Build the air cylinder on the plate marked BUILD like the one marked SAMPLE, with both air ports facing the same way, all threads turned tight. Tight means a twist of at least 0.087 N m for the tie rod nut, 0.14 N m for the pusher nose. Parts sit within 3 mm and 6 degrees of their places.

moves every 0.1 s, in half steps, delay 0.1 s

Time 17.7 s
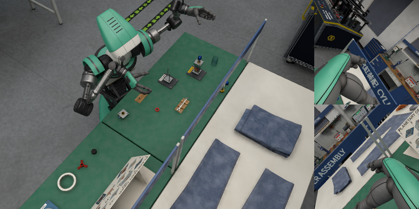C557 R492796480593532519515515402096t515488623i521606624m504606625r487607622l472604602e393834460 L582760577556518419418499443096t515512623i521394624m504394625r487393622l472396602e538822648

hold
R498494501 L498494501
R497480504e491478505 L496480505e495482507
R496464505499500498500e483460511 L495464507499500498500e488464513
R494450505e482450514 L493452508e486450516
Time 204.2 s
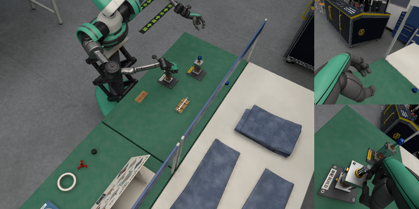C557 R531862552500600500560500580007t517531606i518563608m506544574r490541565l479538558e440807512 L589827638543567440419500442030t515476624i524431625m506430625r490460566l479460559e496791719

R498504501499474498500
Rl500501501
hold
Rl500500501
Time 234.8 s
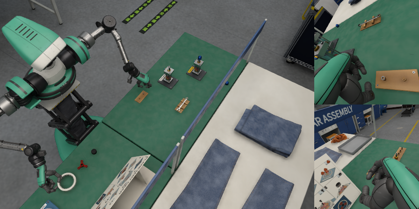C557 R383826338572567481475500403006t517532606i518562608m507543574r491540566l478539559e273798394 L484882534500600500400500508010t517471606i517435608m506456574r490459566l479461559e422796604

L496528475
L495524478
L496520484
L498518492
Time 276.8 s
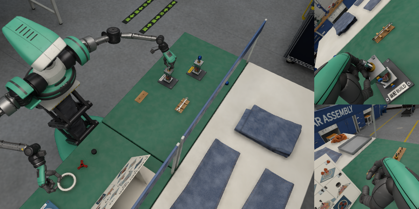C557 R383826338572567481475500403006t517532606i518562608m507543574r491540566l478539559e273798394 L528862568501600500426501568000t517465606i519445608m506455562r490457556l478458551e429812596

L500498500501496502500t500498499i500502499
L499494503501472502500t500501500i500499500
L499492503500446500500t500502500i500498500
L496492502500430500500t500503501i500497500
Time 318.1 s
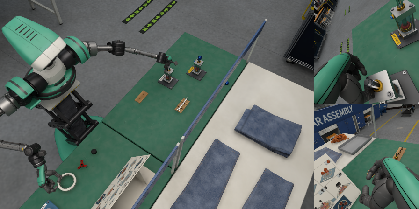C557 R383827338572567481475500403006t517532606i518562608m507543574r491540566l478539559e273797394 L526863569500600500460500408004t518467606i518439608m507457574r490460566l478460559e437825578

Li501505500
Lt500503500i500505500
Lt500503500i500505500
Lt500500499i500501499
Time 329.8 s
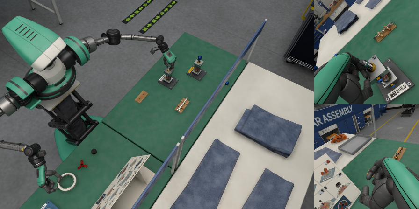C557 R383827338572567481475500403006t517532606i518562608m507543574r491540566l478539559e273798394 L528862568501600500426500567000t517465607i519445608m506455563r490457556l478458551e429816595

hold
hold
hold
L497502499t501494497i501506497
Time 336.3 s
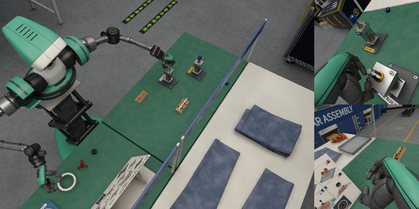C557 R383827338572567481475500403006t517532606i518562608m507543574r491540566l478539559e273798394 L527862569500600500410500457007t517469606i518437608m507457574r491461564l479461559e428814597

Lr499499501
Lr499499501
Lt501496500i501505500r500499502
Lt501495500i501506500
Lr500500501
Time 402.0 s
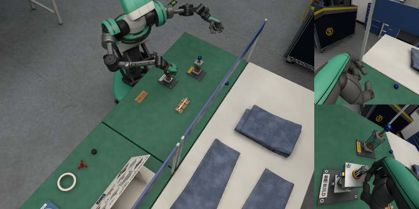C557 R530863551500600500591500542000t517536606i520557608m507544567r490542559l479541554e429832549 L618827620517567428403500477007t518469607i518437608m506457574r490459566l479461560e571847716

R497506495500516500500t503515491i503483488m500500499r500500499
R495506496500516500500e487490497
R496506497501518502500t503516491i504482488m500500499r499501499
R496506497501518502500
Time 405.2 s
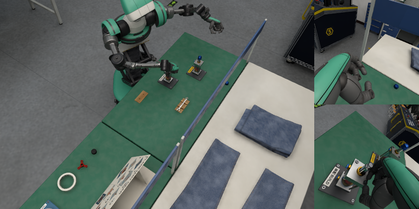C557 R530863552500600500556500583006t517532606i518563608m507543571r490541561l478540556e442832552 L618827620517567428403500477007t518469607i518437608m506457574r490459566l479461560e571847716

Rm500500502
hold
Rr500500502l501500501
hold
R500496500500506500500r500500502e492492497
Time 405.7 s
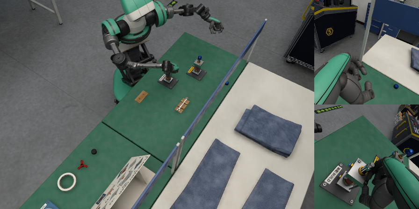C557 R530863552500600500551500586007t518531607i518563608m507544574r490541564l479540559e444832553 L618827620517567428403500477007t518469607i518437608m506457574r490459566l479461560e571847716

R498490501500520500500l500500501
R498490501498532501500r500499501
R498496501500538500500
R500502500500540500500
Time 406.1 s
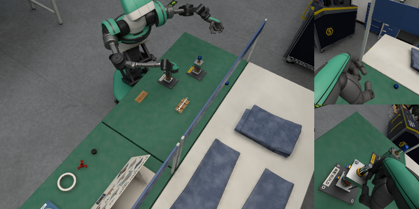C557 R530862552500600499565501576007t518531607i518563608m507544574r490540566l479540560e438831551 L618827620517567428403500477007t518469607i518437608m506457574r490459566l479461560e571847716

R499508498500536500500
R500508500502526499500
hold
R500500500500502500500
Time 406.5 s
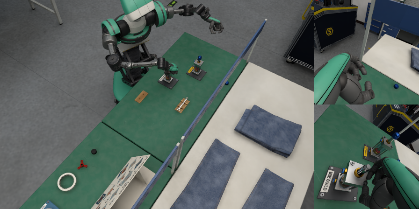C557 R530863551500600500581500559007t518531607i518563608m507544574r490540566l479540560e433832550 L618827620517567428403500477007t518469607i518437608m506457574r490459566l479461560e571847716

hold
hold
Rt500505500i501495500
hold
Ri500495500
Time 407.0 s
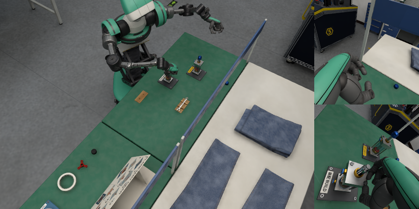C557 R530863551500600500581500559002t518535607i519559608m507544574r490540566l479540560e433832550 L618827620517567428403500477007t518469607i518437608m506457574r490459566l479461560e571847716

Ri500495500
Rt500496499i500495500
Rt500497499i500500499
Rt501502498i501497498m499500499r500500499l500500499
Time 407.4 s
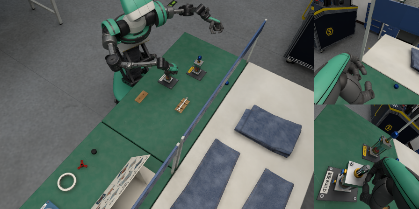C557 R530863552500600500581500559001t518533606i519556608m507544574r490540566l479540560e433832550 L618827620517567428403500477007t518469607i518437608m506457574r490459566l479461560e571847716

Ri501497498m500500498r500500498l500500498
Rt500504499m500500497
Rt500503499i501496498r500501498
R498502501t500504499i501495498m500500498l501500499
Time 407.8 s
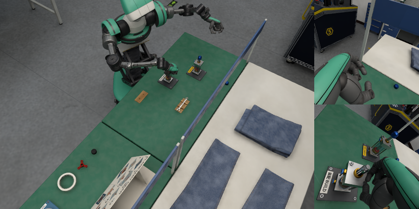C557 R530863551500600500581500559000t518535606i519556608m507544572r490540564l478540558e433832550 L618827620517567428403500477007t518469607i518437608m506457574r490459566l479461560e571847716

R498504501t500505498i501494497r500501498l501500498
R497506499i500493497m500500498
R495508498t500506497
Rt501507497i501492496
Ri502491496m500500499r499500499
Rt501508496i502491495l500501499
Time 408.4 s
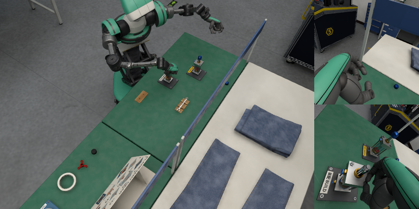C557 R530863552500600500581500559000t518536606i519556608m507544569r490541561l479540556e433832550 L618827620517567428403500477007t518469607i518437608m506457574r490459566l479461560e571847716

hold
Rt501509496i501489495m500500499
R496508497498504501500
R495508496500510500500t501510495i502488494m500500499r500501499l500500499e487494497
R497508495500514500500t502511494
R497508495501516502500t502511494i502487493m500500499
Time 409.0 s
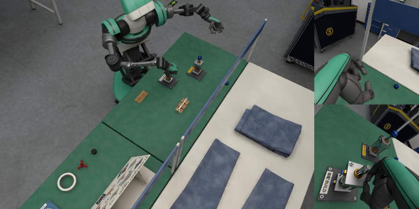C557 R530863551500600500584500555000t518536606i522556608m507544568r490541560l478541555e431831549 L618827620517567428403500477007t518469607i518437608m506457574r490459566l479461560e571847716

R495508496501516502500
R497508495500518500500t502512493i497486491r500500499l501500499
R498508492500518500500
R498506492500516500500t503513493i503484490m500501499
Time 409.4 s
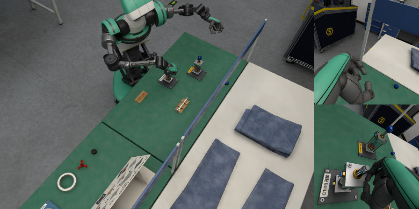C557 R530863551500600500590500544000t517536605i520557609m507544567r490542560l479540554e429831549 L618827621517567428403500477007t518469607i518437608m506457574r490459566l479461560e571847716

R497506495498516501500
R497508495498518501500t503514492i502483489m500500499r500501499
R497508495500518500500
R497508495500518500500t504516491i504483488m500500499l500501499
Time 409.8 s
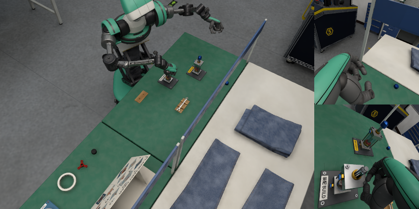C557 R530863551500600500594500535000t517536605i518557608m507545566r490542559l479540554e427831549 L618827621517567428403500477007t518469607i518437608m506457574r490459566l479461560e571847716

R497508495500518500500
R495508496501518502500t503517490i504482487m500500499r500500499
R496508497499516503500
R496508497498516501500t504518490i505480486m500500499r500500499l500500499
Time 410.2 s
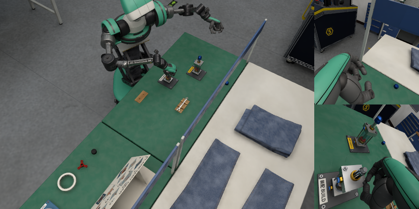C557 R530863551500600500598500521000t517536605i519557608m507544565r490542558l478541553e425830548 L618827620517567428403500477007t518469607i518437608m506457574r490459566l479461560e571847716

R495508496500518500500
R495508496501518502500t504519489i505480485m500501499r500501499
R495508496501516502500e493490499
R496508497500516500500t504520488i505479484m500500499r500501499l500500499
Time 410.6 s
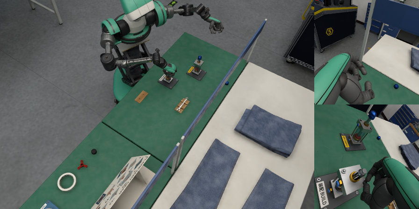C557 R530863551500600500600500509000t517536605i518557608m507545564r490543557l478541552e423828548 L618827620517567428403500477007t518469607i518437608m506457574r490459566l479461560e571847716

R496508497498518501500
R496508497498518501500
R495508496501516502500
R495508496501516502500
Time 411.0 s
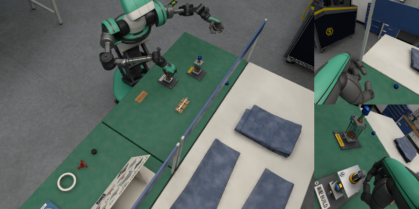C557 R530863551500600500600500497000t516536605i518557608m507545563r490543556l478541551e422827548 L618827620517567428403500477007t518469607i518437608m506457574r490459566l479461560e571847716

R496508497500516500500
R497508499500514500500
R497508499499510503500
hold
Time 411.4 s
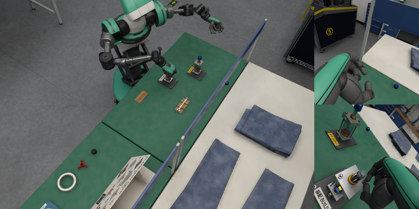C557 R529863550501600500599499486000t518537605i518556608m507545563r490543556l478541551e422826548 L618827620517567428403500477007t518469607i518437608m506457574r490459566l479461560e571847716

hold
hold
R500504504500494500500t502510495i503488493
R504498507500486500500t500499500i500499500
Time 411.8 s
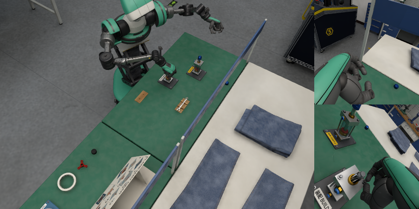C557 R529863550500600500599500485000t518537605i518556608m507545563r490543556l478541551e422826548 L618827620517567428403500477007t518469607i518437608m506457574r490459566l479461560e571847716

R504494507501470502500i500501500
R504490507500452500500t500498500i500502500
R503490505500432500500t500497500i500503500
R501494502500418500500t500495502i499506500m500499503r500498502l500499501e538516505
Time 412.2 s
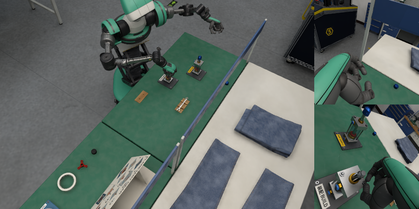C557 R530862551500600500600500507000t517536605i518557609m507545563r490543556l478541551e424828548 L618827620517567428403500477007t518469607i518437608m506457574r490459566l479461560e571847716

R501500502500410500500t500497500i499505499m500500506r500499504l500499503
R501504502500410500500t500498500m500500506r500498506l501497504
R502508504500418500500m500500506r500499504l501499505
R501508502500432500500m499499505
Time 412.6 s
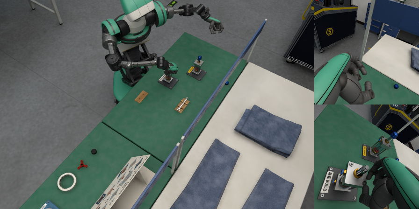C557 R530862552499600500571500571007t517532606i518563608m507544569r490541561l478539554e439832551 L618827620517567428403500477007t518469607i518437608m506457574r490459566l479461560e571847716

R500506500500460500500t500500501m499499504r500500502l501500503
Rm500500502l500500502
Rm500500501r500500502l500500502
Rr500500502l500500502
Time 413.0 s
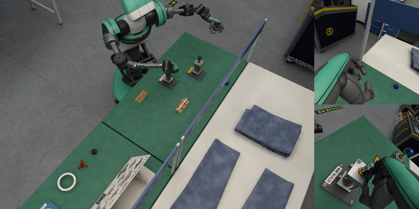C557 R530863552500600500551500586007t517531606i518563608m506543573r490541563l479539558e444832553 L618827620517567428403500477007t518469607i518437608m506457574r490459566l479461560e571847716

R500498500500502500500m500500501
R499494503499512498500r500499501e480492492
R498490501499526498500r500499501
R497492499500536500500
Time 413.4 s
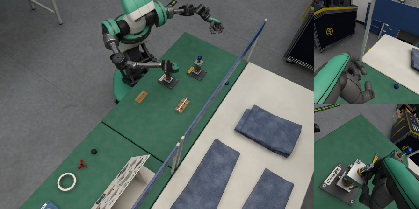C557 R530863552500600500557500582007t517532607i518563608m506543574r490541565l479539560e443831553 L618827620517567428403500477007t518469607i518437608m506457574r490459566l479461560e571847716

R500498500500538500500
R500504500500536500500
R500508500500532500500
R500506500500518500500
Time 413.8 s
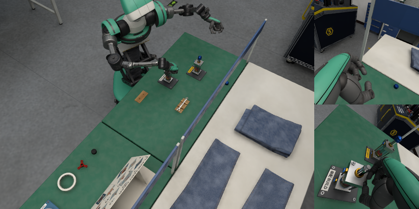C557 R530862552500600500577501564007t517532607i518563608m506543574r490540566l479539560e435831550 L618827620517567428403500477007t518469607i518437608m506457574r490459566l479461560e571847716

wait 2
Rt500502500i500497500
Rt500505500i501495500
hold
Ri501495500
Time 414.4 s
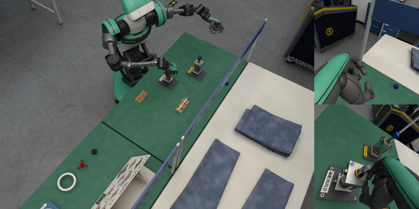C557 R530863552500600500580501560002t517534607i518560608m506543574r490540566l479539560e433831550 L618827620517567428403500477007t518469607i518437608m506457574r490459566l479461560e571847716

Rt500497500i500495500
Ri500495500
Rt500501498i500497498
Ri501497498m500500499r500500499l500500499
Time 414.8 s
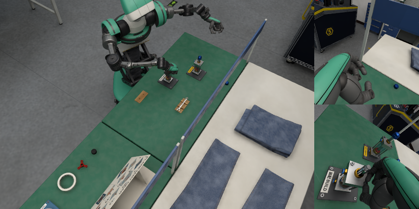C557 R530863552500600500580501560001t517533607i519556608m506543574r490540566l479539560e433831550 L618827620517567428403500477007t518469607i518437608m506457574r490459566l479461560e571847716

Rt501505498i501496498m500500498r500500498l500500498
Ri501496498m500500497
Rt501505498i501495497r500501498l501501498
R497502499i501494497m500500498r500501498
R497504499t501506497i501493496l500501498
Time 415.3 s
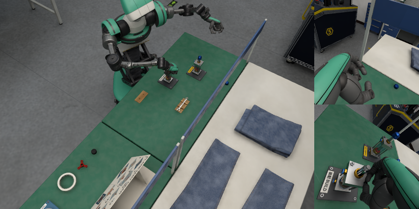C557 R530863552500600500580501560000t518535606i519556608m506543571r490541563l479540557e434831550 L618827620517567428403500477007t518469607i518437608m506457574r490459566l479461560e571847716

R496506497t500507497i501492496m500500498r499500498
Rl500500499
R496506497t501508496i502491495
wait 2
R496506497500508500500t501509496i501489494m500501499r500501499l500500499
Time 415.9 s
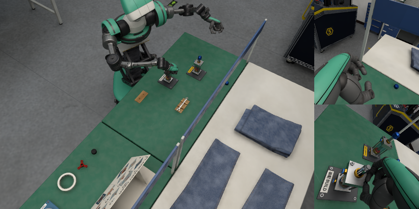C557 R530863552500600500580500560000t518536606i520556608m506543569r490541561l478540556e433832550 L618827620517567428403500477007t518469607i518437608m506457574r490459566l479461560e571847716

R496506497500514500500
R497506495500516500500t501511495i501488493m500501498
R498506492500516500500
R497508495500518500500t501512494i501487492r500500499l501500499
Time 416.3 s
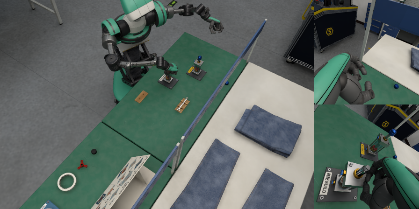C557 R530863551500600500586500551000t518536606i523556608m506544567r490541561l478540555e431832549 L618827620517567428403500477007t518469607i518437608m506457574r490459566l479461560e571847716

R495508496500518500500
R495508496500516500500t501513493i498486491m500500499e485492497
R497508495501516502500
R498508492501516502500t504513493i501484490r500501499l500501499
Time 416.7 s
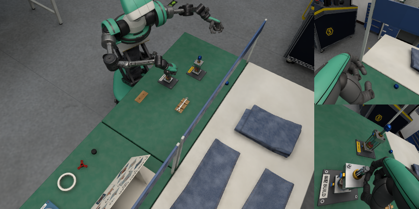C557 R530863552500600500591500542000t516536606i520556609m506544567r490541560l479540554e428831549 L618827621517567428403500477007t518469607i518437608m506457574r490459566l479461560e571847716

R498508492500518500500
R497508495500518500500t503515492i503483488m500500499r500501499
R497508495500518500500
R495508496499516503500
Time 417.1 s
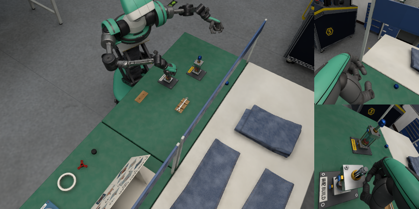C557 R530863551501600500596499529000t518536606i519556609m507544566r490542559l478541553e426829548 L618827620517567428403500477007t518469607i518437608m506457574r490459566l479461560e571847716

R495508496499516503500t503516491i504482487m500500499r500500499l500500499
R495508496500518500500
R495508496500518500500t503518490i504481486r500500499
R495508496500518500500
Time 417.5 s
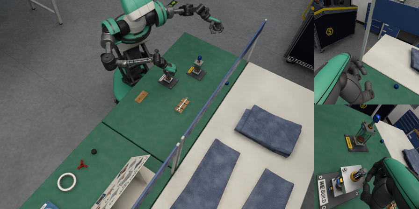C557 R530863551500600500599500517000t517536606i518557609m507544565r490542558l478541552e424828548 L618827620517567428403500477007t518469607i518437608m506457574r490459566l479461560e571847716

R495508496500518500500t504519489i505480485m500500499r500501499
R495508496501516502500
R495508496501516502500t504520488i505479484r500501499l500501499
R495508496499518503500
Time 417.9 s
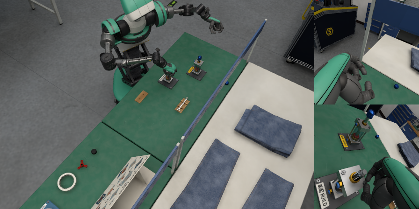C557 R530863551500600500600500505000t517536606i518556609m507544564r490543557l478541552e423828548 L618827620517567428403500477007t518469607i518437608m506457574r490459566l479461560e571847716

R495508496498518501500
R495508496500518500500
R495508496500516500500e491490500
R495508496501516502500
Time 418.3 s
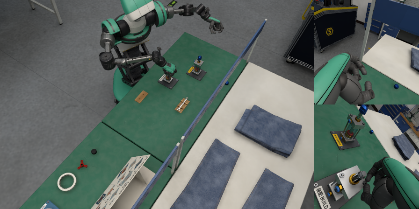C557 R530863551501600500600499494000t516536606i518556609m507544564r490543557l478542551e422827548 L618827620517567428403500477007t518469607i518437608m506457574r490459566l479461560e571847716

R496508497499516503500
R496508497499510503500
hold
hold
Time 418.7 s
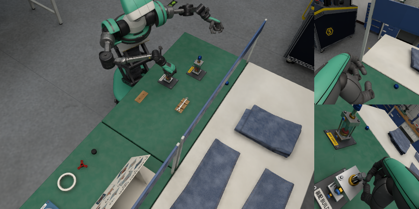C557 R529863551500600500599500485000t516536606i518556608m507544564r490543557l478542551e422825548 L618827620517567428403500477007t518469607i518437608m506457574r490459566l479461560e571847716

R498504501500496500500t503511495i503488493
R502500504500486500500t499500500i500499500
R502496504500470500500t500499500i500501500
R503492505500452500500t500498500i500502500
R502490504501432502500t500497500i500503500
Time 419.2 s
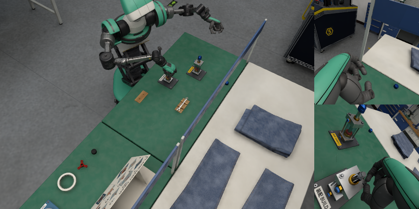C557 R530862551500600500600500501000t516536606i518557609m507544564r490543557l478542551e423827548 L618827620517567428403500477007t518469607i518437608m506457574r490459566l479461560e571847716

R501494502501418502500t500495500i499506499m500499503r500499502l500499501
R501500502500410500500t501497500m500500506l501497503
R501504502499410498500m500499507r500497504l500499503e565510514
R499506503502420499500i500501500m500500506r500497504l501499506
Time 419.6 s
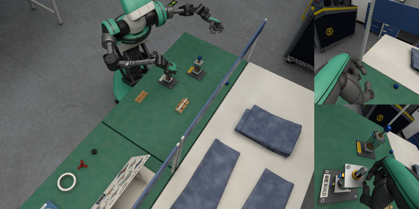C557 R530862551499600500586501552006t516532606i518562608m507544566r490542558l478541553e431830549 L618827620517567428403500477007t518469607i518437608m506457574r490459566l479461560e571847716

R499506503500432500500m500500505r500497504l501499505
R499506503500460500500m500500502r500499503
R500502500500486500500m500500502r500500502l500500502
Rr500500502l500500501
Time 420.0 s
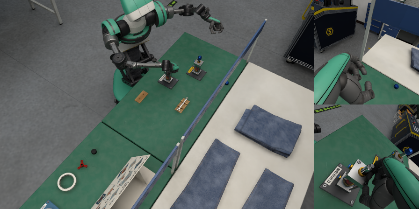C557 R530863552500600500552500585007t517532606i518563608m507543573r490539563l479539558e443831553 L618827620517567428403500477007t518469607i518437608m506457574r490459566l479461560e571847716

Rr500500502
Rr500501501
Rr500501501
R500490500
R500470500
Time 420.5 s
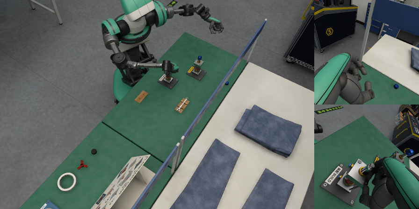C557 R530863552500600500551500586007t517532606i518563608m507543574r490540565l479539559e444831553 L618827620517567428403500477007t518469607i518437608m506457574r490459566l479461560e571847716

R500452500
R498442501e506466504
R499444503
R500452500
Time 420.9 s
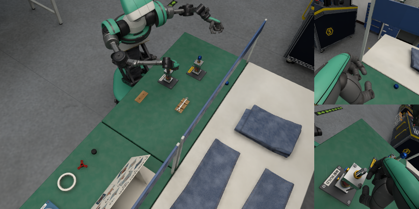C557 R530852552500600500551500586007t517532606i518563608m507543574r490540566l479539559e445825554 L618827620517567428403500477007t518469607i518437608m506457574r490459566l479461560e571847716

R500468500
R500484500
hold
hold
